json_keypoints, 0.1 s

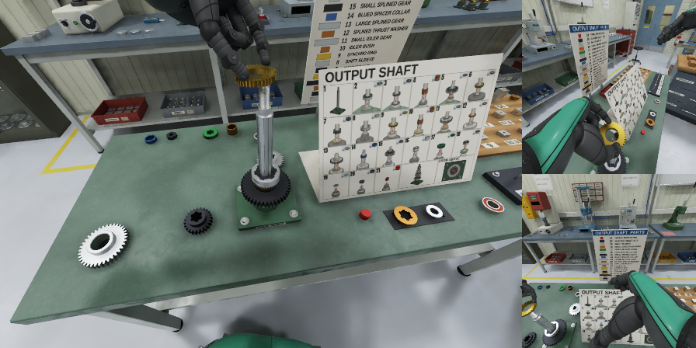R 502 -258 461, 0 61 -79, 100 0 0, 96, tips 15 -12 123, 21 106 124, 4 106 125, -13 107 122, -28 104 102. L 478 54 331, -26 -55 -79, -91 42 1, 24, tips 14 -20 124, 15 -73 125, 6 -45 62, -10 -43 56, -22 -41 51. Base. Camera 192 10 431, 66 9 -75, 11 -99 -3
{"right": {"points": [501.6, -332.1, 555.7, 443.8, -258.5, 460.7, 559.8, -258.2, 461.2], "thumb": [15.0, -12.0, 123.1], "index": [21.1, 105.6, 124.2], "middle": [4.0, 106.2, 125.3], "ring": [-12.5, 106.7, 121.6], "little": [-28.1, 104.4, 102.2]}, "left": {"points": [510.0, 120.8, 425.8, 458.5, 63.5, 331.2, 498.3, 45.1, 330.8], "thumb": [14.4, -20.1, 124.0], "index": [15.4, -73.0, 125.3], "middle": [6.5, -45.1, 62.4], "ring": [-9.9, -42.9, 56.0], "little": [-21.6, -41.5, 51.2]}, "base": [0.0, 0.0, 0.000]}

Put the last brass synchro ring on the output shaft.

{"right": {"points": [501.5, -332.1, 555.7, 443.7, -258.5, 460.8, 559.7, -258.3, 461.2], "thumb": [14.9, -11.9, 123.1]}, "left": {"points": [505.3, 107.8, 399.6, 460.3, 48.0, 304.7, 486.4, 35.9, 304.3], "thumb": [15.8, -36.3, 120.2], "index": [17.1, -57.2, 121.4], "ring": [-10.0, -43.1, 55.7], "little": [-21.1, -41.2, 51.5]}, "base": [0.0, 0.1, 0.000]}
